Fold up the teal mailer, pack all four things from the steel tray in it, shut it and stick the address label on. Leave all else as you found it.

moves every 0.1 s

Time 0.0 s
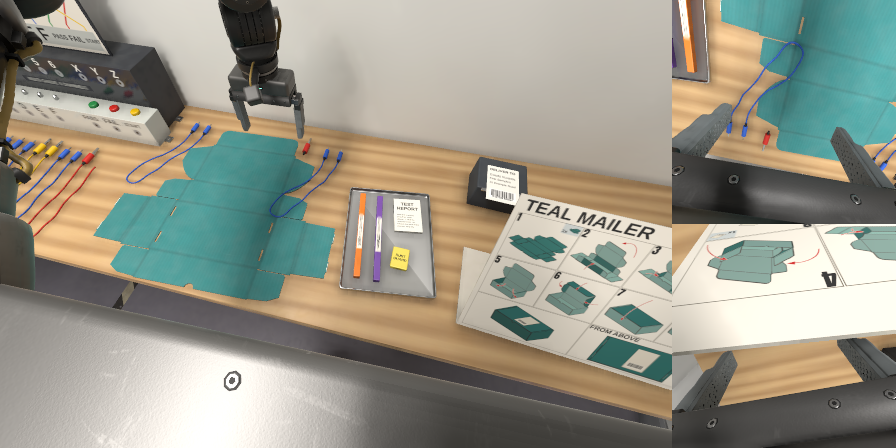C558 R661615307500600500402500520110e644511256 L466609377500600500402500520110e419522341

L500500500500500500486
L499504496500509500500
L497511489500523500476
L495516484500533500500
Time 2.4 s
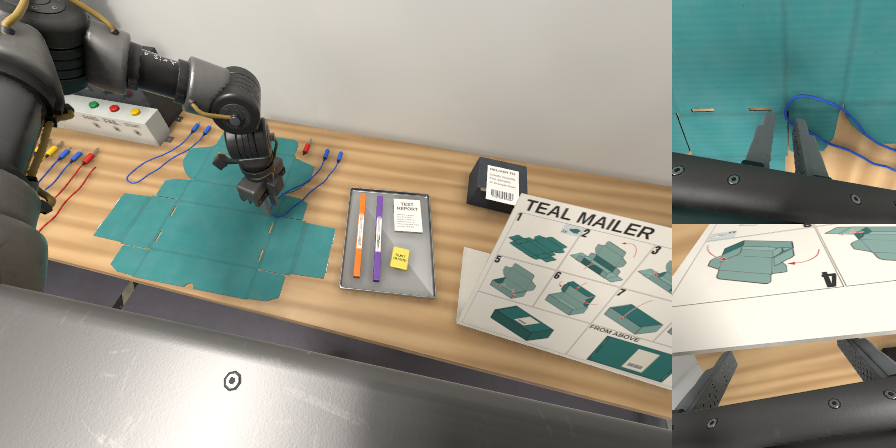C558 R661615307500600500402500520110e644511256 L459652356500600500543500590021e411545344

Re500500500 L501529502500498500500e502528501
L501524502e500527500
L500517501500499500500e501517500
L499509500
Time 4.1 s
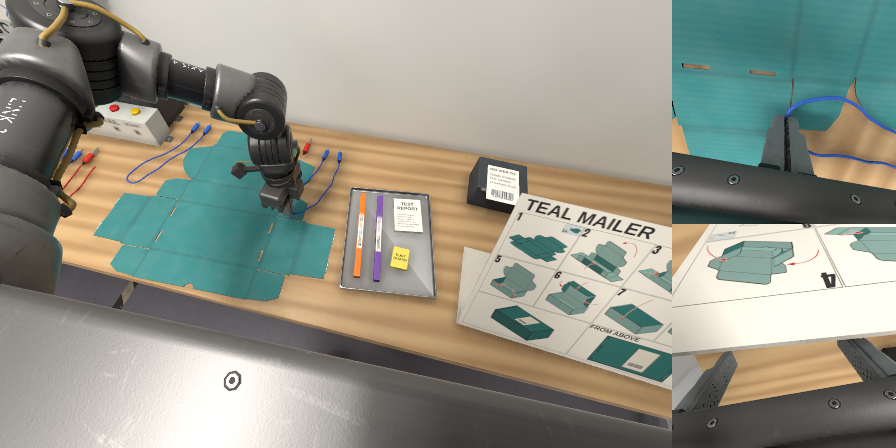C558 R661615307500600500402500520110e644511256 L472650352500600501531499595003e420550346

L548501493499487500500
L547504496500488500500
L543509499500489500500
L537513501500491500500
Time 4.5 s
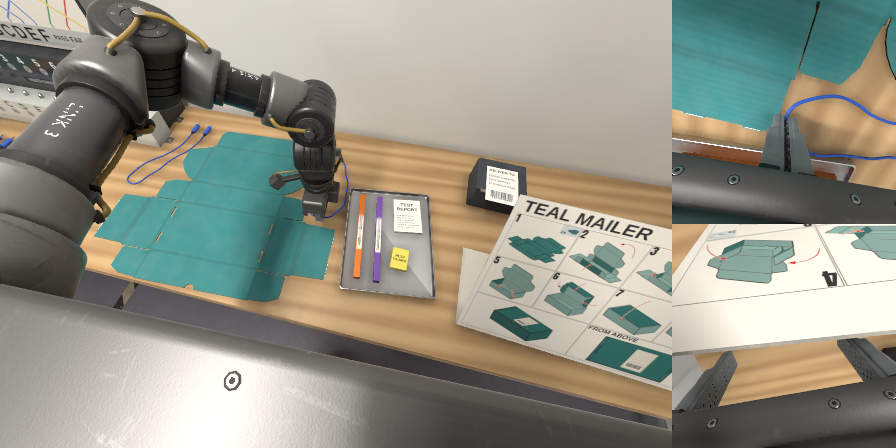C558 R661616307500600500402500520110e644512256 L492653350500600500514500599003e439554347

L524521501500494500500
L512524501501497499512
L503517500
hold
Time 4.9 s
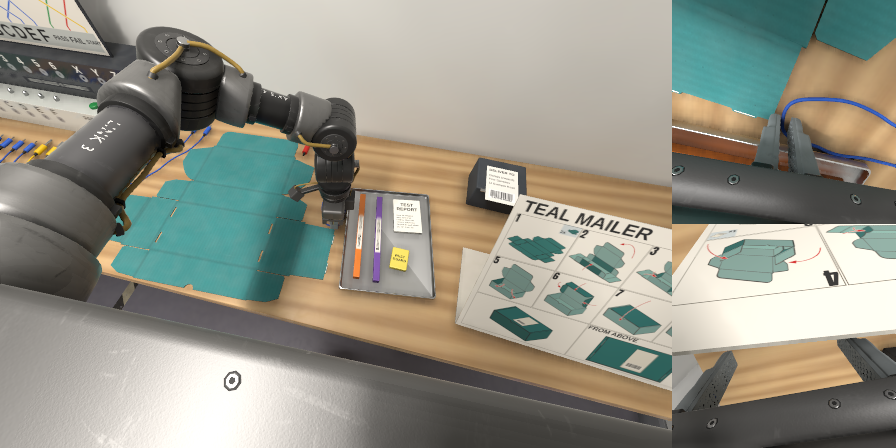C558 R661616307500600500402500520110e644512256 L498661350500600500508500600015e446561346

L500500500500500500500
L500496500
L500478500
L500461500e495471503
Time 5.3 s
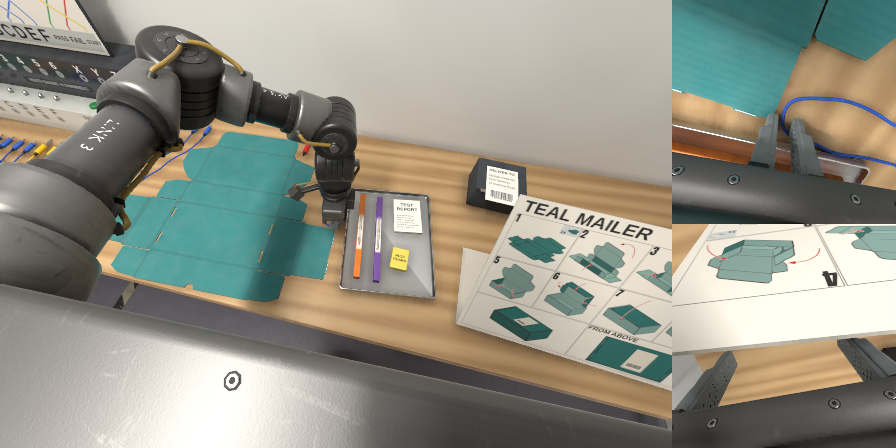C558 R661616307500600500402500520110e644512256 L498658350500600500508500600015e445559346

L500468500e497475502
hold
hold
hold
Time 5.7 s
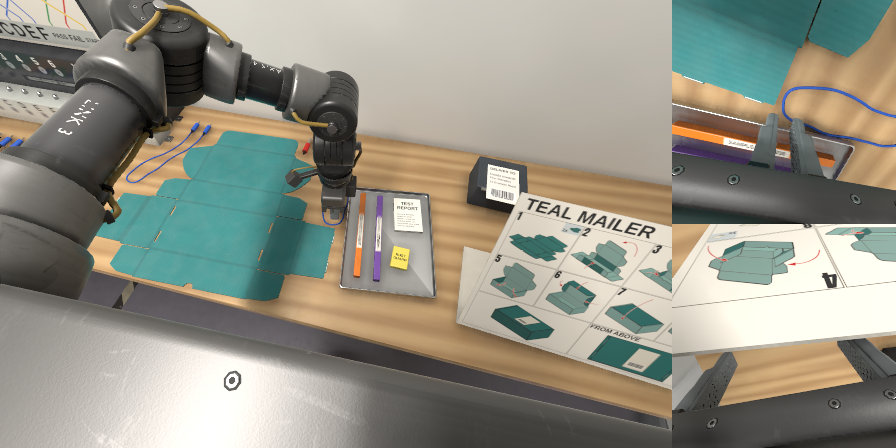C558 R661615307500600500402500520110e644511256 L499649350500600500508500600015e445551347

hold
hold
R500494499 L491497495501516499505
R500490499 L483495491501532498510
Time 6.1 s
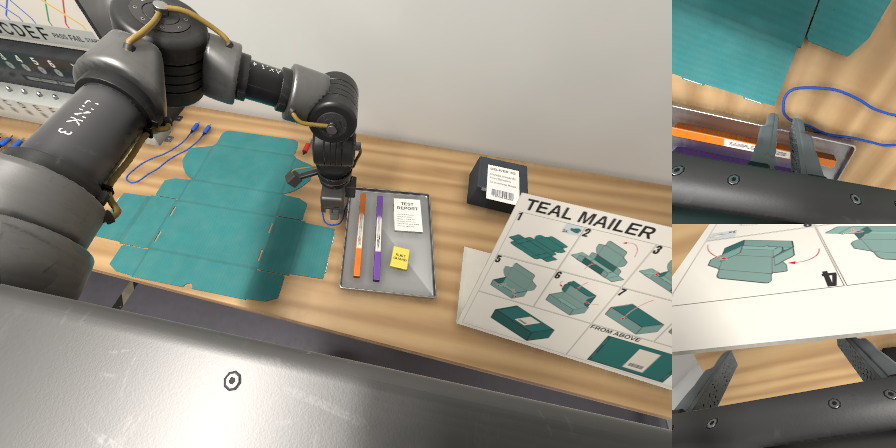C558 R661614307500600500402500520110e643511256 L497649350500600500516500599015e443551347

R499487500 L479494488502539497500
R498487500 L479495488502539498505e478488500
R499487500 L479495488502540498500e479488499
R501489500 L480495488501539498505e476487499
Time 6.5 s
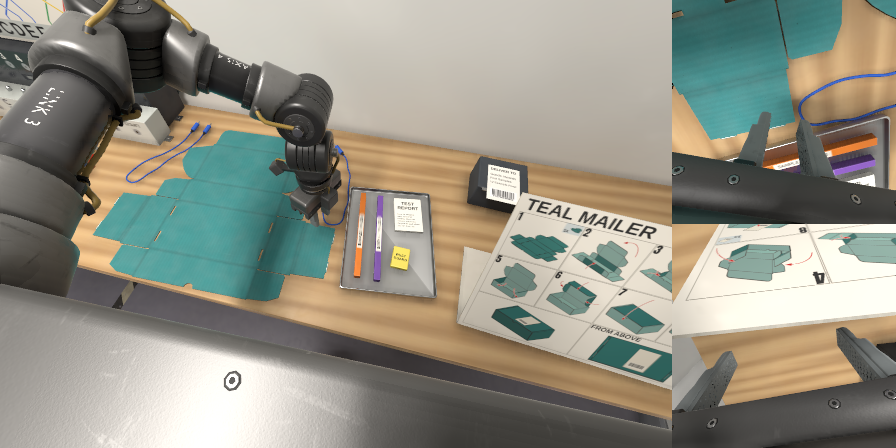C558 R661609307500600500402500520110e643508255 L489646345504600502567496574030e434546347

R501494500 L480495488501539498500
L480495488501539498506
R499500499 L479495488501539498500
L479494488501539498504
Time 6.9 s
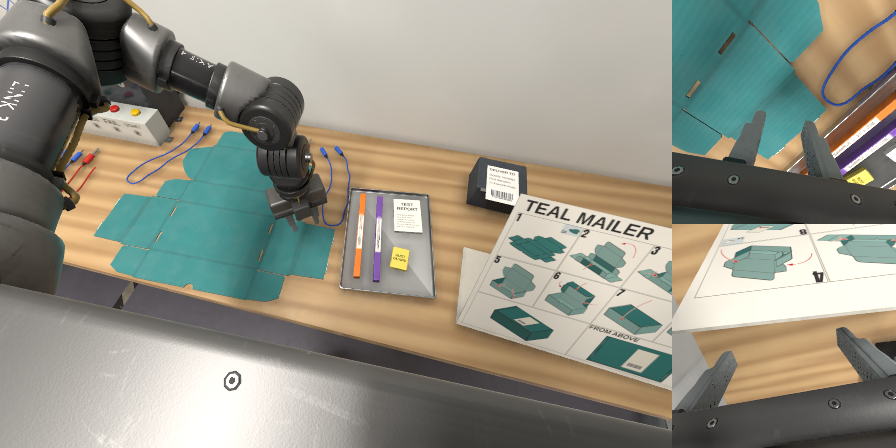C558 R661608307500600500402500520110e642507254 L480645340508600500596493527041e424543346

L479495488501540498500
L481496489501537498500e479493495
L488497493501524498500e488495496
hold
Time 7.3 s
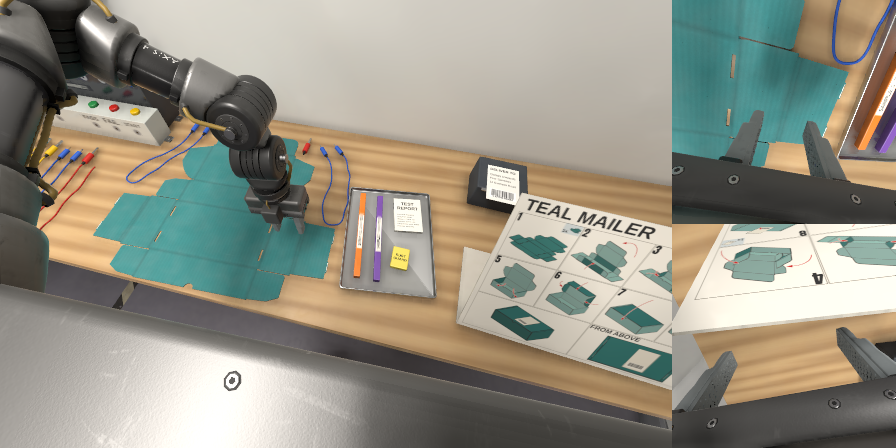C558 R661607307500600500402500520110e642507254 L473643336510599498597490479045e415540344

hold
L500500500
hold
R500495500e500495501 L499496500e500495500
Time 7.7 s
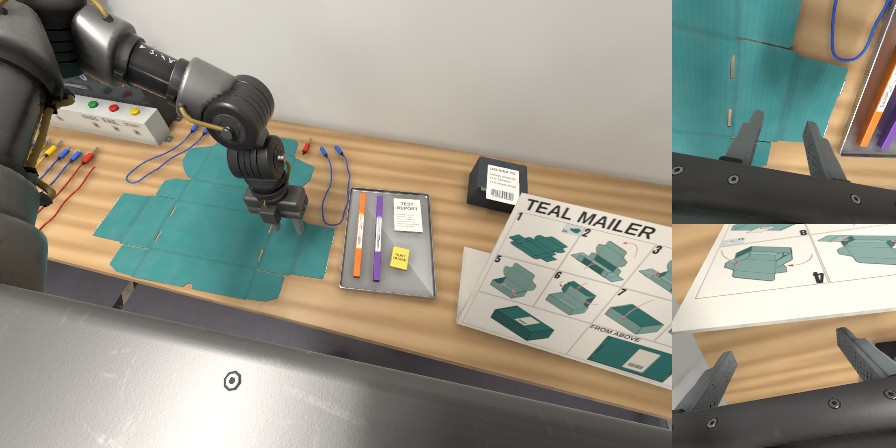C558 R661608307500600500402500520110e642507254 L473642336510599498597489478045e415540344

R499488500e500488501 L499488500e501488500
R500480500e500481500 L500480500e501481500
R500475500e499477499 L500475499e500476500
R500473500e499475499 L500473499e500475499
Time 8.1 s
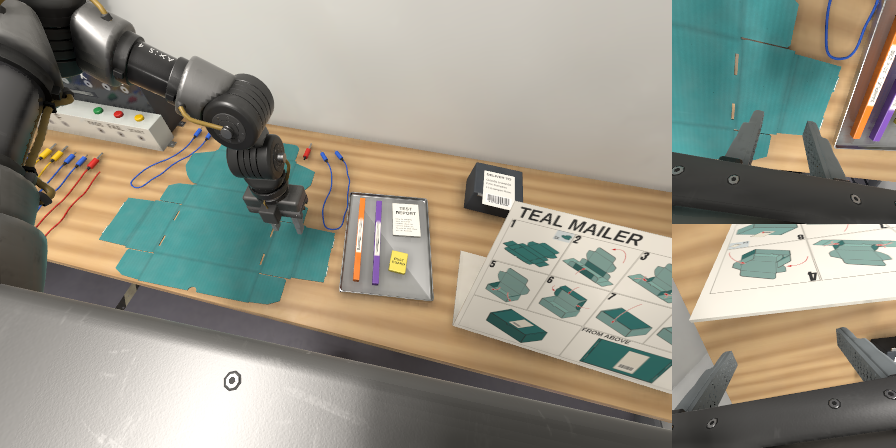C558 R661607307500600500402500520110e642505254 L473642336510599497597489478045e415538344

R499475500e499477500 L500475500e500476500
R500478500e500478500 L500478500e500479500
R500479500e500479500 L500480500e501479500
R500480500e500479500 L500480500e500479500
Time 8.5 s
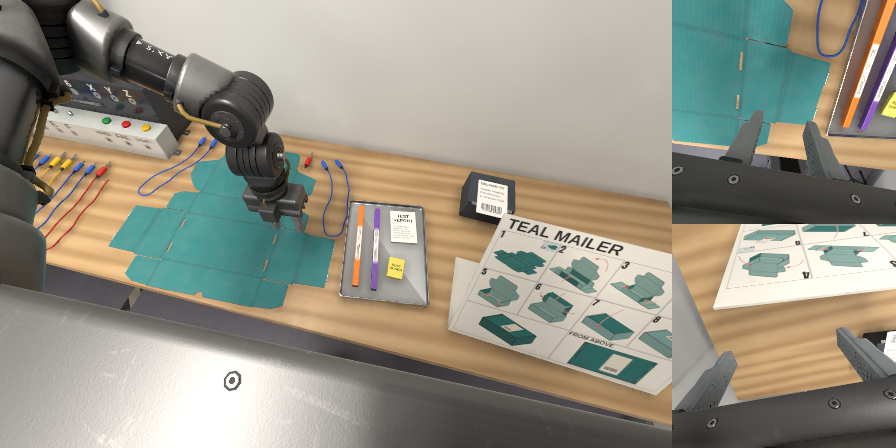C558 R661606307500600500402500520110e642506254 L473641336510599498597489478045e415538344

R500480499e500480500 L500480500e500480500
R500480499e500480500 L500480500e500481500
R500484500e501482501 L499484500e501484501
R500491500e502488502 L499491500e501489501
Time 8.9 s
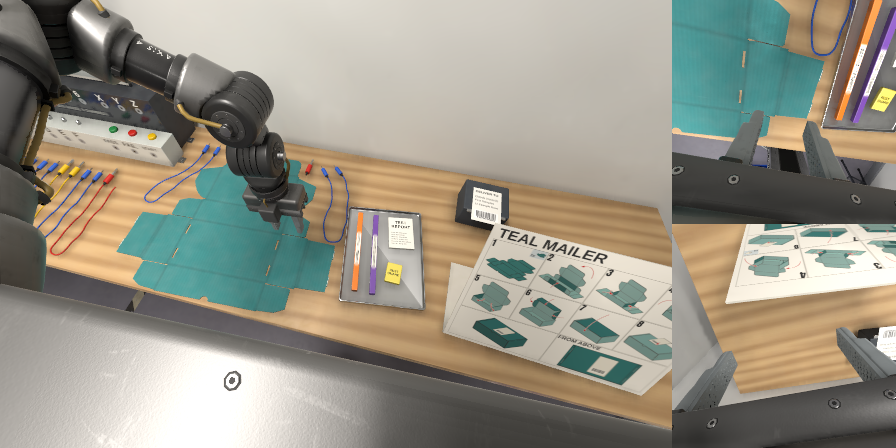C558 R661607307500600500402500520110e642506254 L473642336510599498597489478045e415539344

Le500496500
Re500500500 Le501500500
hold
hold
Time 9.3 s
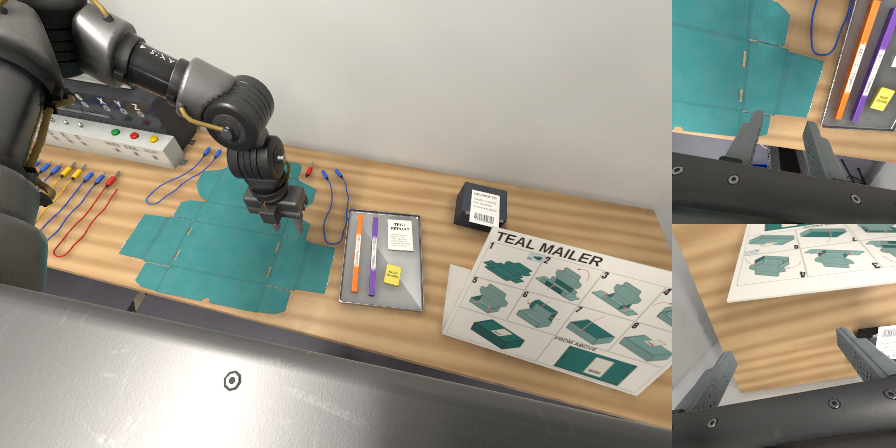C558 R661608307500600500402500520110e642507254 L473643336510599497597489478045e415540344

hold
R499499500 B499500497
B498500491
B497500483
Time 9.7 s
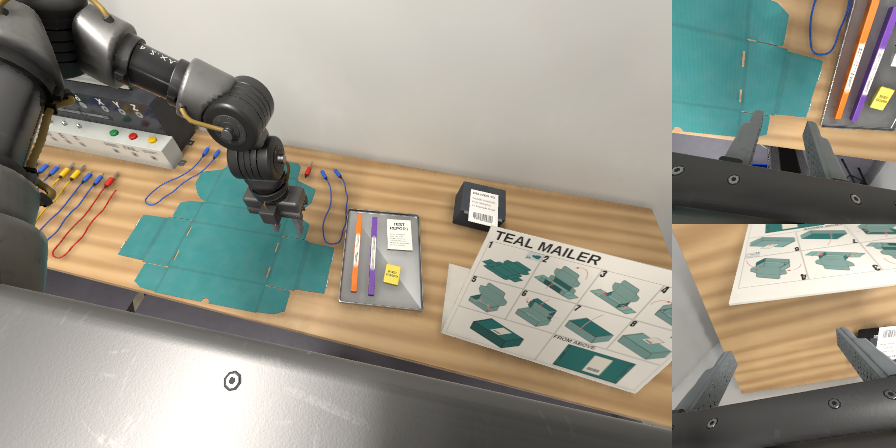C558 R661608307500600500402500520110e642507254 L473643336510599497597489478045e415540344

L501499499 B496500475
R501500498 L502499499 B494500466
B492500458
R501500498 B490500452
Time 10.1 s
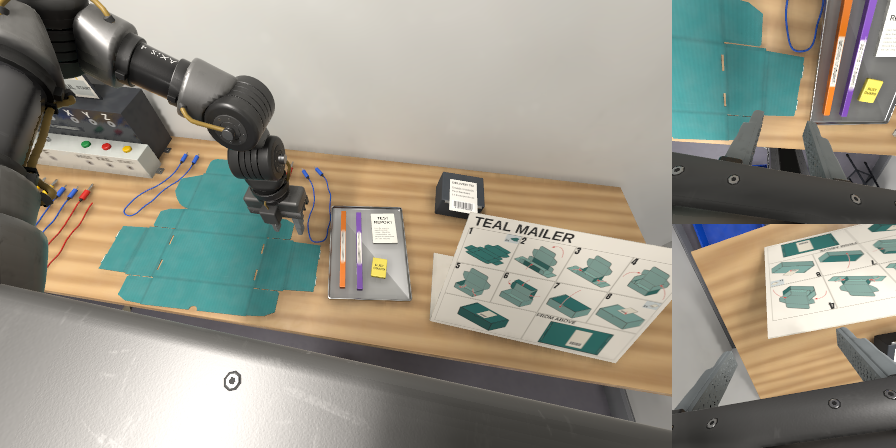C558 R661608307500600500402500520110e642507254 L473643336510599497597489478045e415540344

B489501446
R500499498 B488501439
B487501434
B486501428
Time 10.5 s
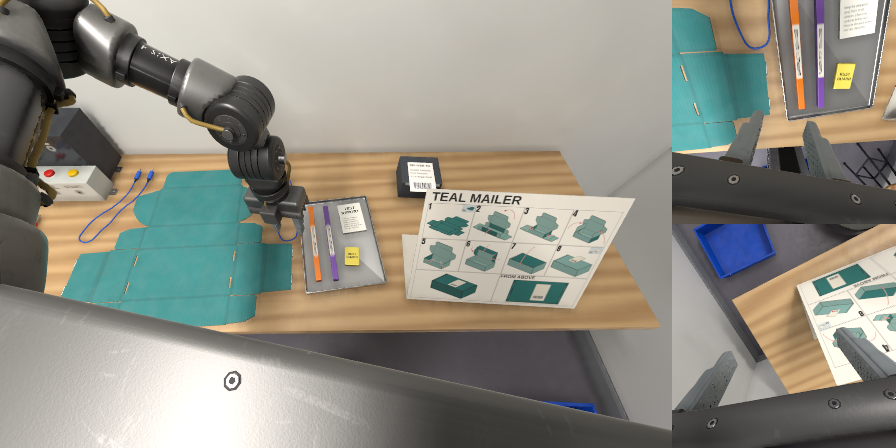C558 R661608307500600500402500520110e642507254 L473643336510599497597489478045e415540344

R501500499 L501499499 B486501425
B485501420
B484501419
R499499498 L500500500500501500500 B483501417
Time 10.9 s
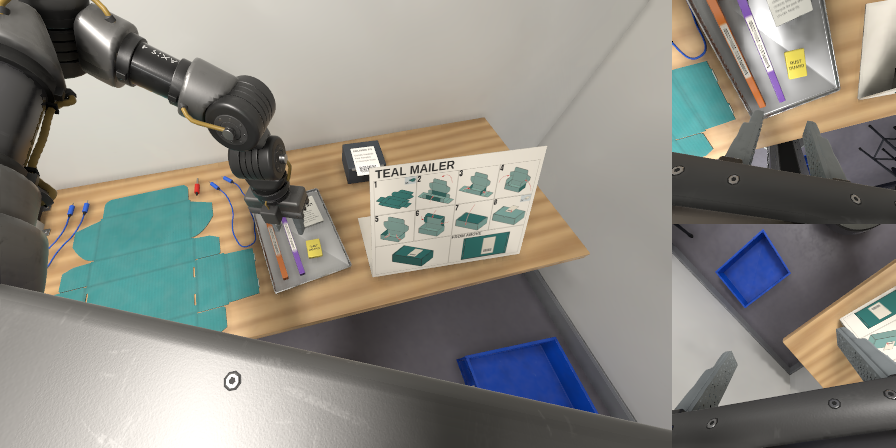C558 R661608307500600500402500520110e642507254 L473643336510599497597489478045e415540344

B483501415
B484501414
B484502413
B484501416
